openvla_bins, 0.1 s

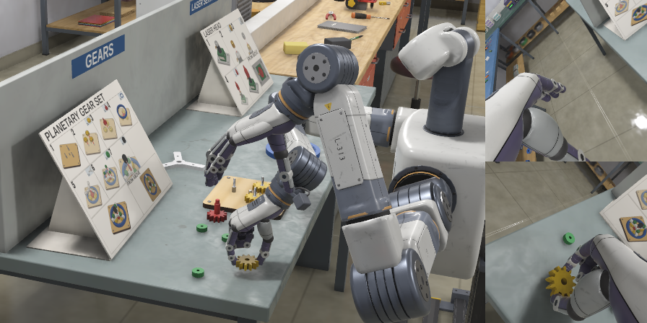R 10 200 1653, -5 93 37, -99 -1 -12, 21, tips 15 22 124, 15 72 125, 7 43 71, -10 40 63, -21 39 57. L 15 29 1256, -5 93 37, 96 14 -24, 96, tips 15 12 123, 21 -106 124, 4 -106 125, -13 -107 122, -28 -104 102. Camera 828, 5 -93 -37

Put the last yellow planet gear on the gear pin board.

128 113 136 128 128 128 15 128 128 128 128 128 128 128 128 127 128 128 128 128 129 127 128 128 128 128 128 128 255 128 128 128 128 128 128 128 128 128 128 128 128 128 128 128
